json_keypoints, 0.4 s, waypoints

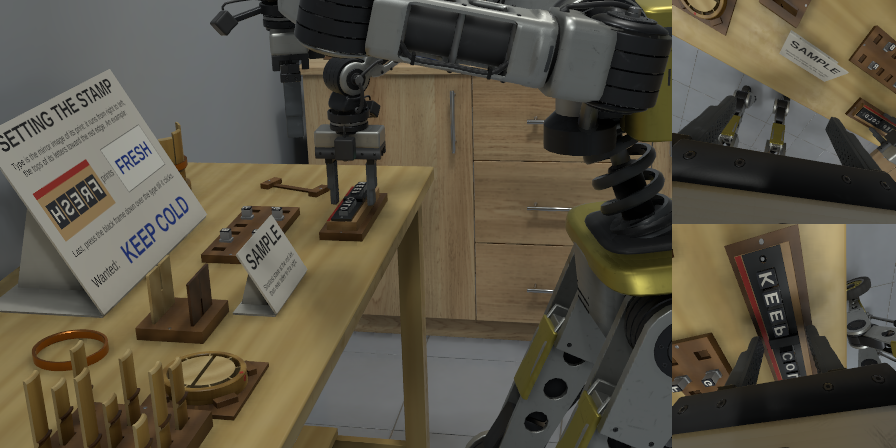R 311 -425 821, 0 0 -100, -96 29 0, 52. L 397 -74 1058, 0 0 -100, 0 -100 0, 110. Base. Camera 384 1370 1427, -2 -94 -34, -100 4 -6
{"right": {"points": [311.2, -425.0, 941.1, 346.0, -435.5, 821.2, 276.6, -414.7, 821.1]}, "left": {"points": [396.8, -73.8, 1178.0, 396.9, -138.8, 1058.0, 396.8, -8.8, 1058.0]}, "base": [0.0, 0.0, 0.000]}

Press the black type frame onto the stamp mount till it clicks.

{"right": {"points": [311.5, -424.3, 983.0, 346.3, -434.9, 863.0, 276.9, -414.1, 862.9]}, "left": {"points": [396.9, -73.7, 1177.9, 397.0, -138.8, 1057.9, 396.8, -8.8, 1057.9]}, "base": [-0.7, 0.0, 0.000]}
